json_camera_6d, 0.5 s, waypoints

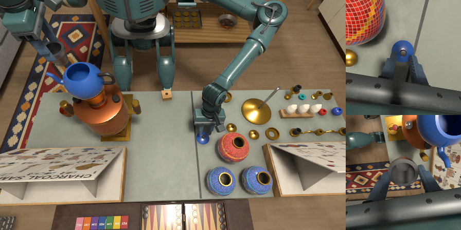R -331 -184 496, -2 43 90, 15 89 -42, 59. L 133 70 754, -2 66 75, -100 1 -3, 28. Base. Camera 770, 2 -44 -90
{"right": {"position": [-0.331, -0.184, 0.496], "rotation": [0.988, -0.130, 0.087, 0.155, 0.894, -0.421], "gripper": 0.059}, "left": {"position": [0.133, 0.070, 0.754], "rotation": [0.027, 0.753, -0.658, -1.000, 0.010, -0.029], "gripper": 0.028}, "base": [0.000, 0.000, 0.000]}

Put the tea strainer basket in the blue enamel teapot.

{"right": {"position": [-0.258, -0.162, 0.406], "rotation": [0.999, -0.024, 0.038, 0.038, 0.903, -0.428], "gripper": 0.049}, "left": {"position": [0.133, 0.070, 0.755], "rotation": [0.027, 0.753, -0.658, -1.000, 0.010, -0.030], "gripper": 0.028}, "base": [0.000, 0.000, 0.000]}
